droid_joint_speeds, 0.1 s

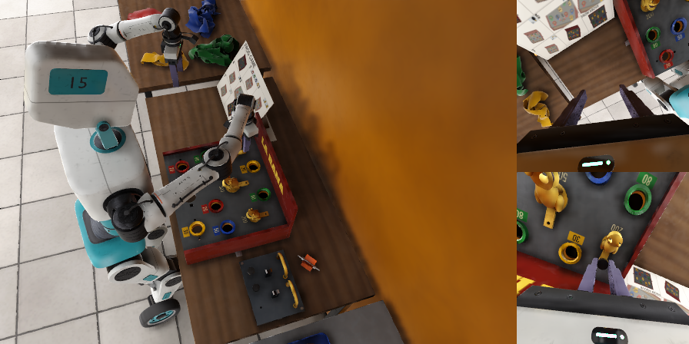R joints 91 -12 -97 39 -84 85 -135, 555 64 144, 1 1 -100, -9 100 0, 25. L joints 106 69 -79 104 -77 114 8, 400 371 328, 0 0 -100, -50 -87 0, 80. Torso joints 358. Base. Camera 103 -796 1400, 30 47 -83, 89 -45 6

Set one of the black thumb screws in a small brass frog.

[0.01, 0.02, -0.02, 0.05, 0.01, -0.02, 0.98, 1.00, 0.00, 0.00, 0.00, 0.00, 0.00, 0.00, 0.00, 0.38, 0.000, 0.000, 0.000, 0.00]
